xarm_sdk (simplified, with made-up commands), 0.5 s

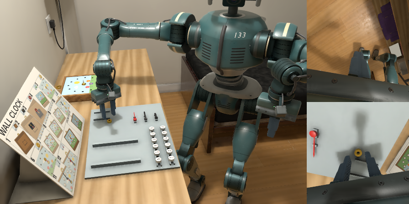R 450 -360 48, 0 -1 -100, 92 -39 1, 34. L 421 260 148, -1 0 -100, -8 -100 0, 0. Base. Camera 1197 288 690, -74 -43 -52, -48 87 -3
right.set_servo_cartesian([449.9, -359.8, 48.0, 179.6, 0.3, 66.9])
right.set_gripper_position(259)
left.set_servo_cartesian([421.1, 259.9, 147.6, 179.8, 0.4, -4.6])
left.set_gripper_position(0)
base.move(0.0, 0.0, 0.0)

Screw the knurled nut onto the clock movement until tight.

right.set_servo_cartesian([450.6, -360.0, 23.9, 180.1, 0.3, 67.0])
left.set_servo_cartesian([421.1, 260.0, 147.5, 179.8, 0.4, -4.6])
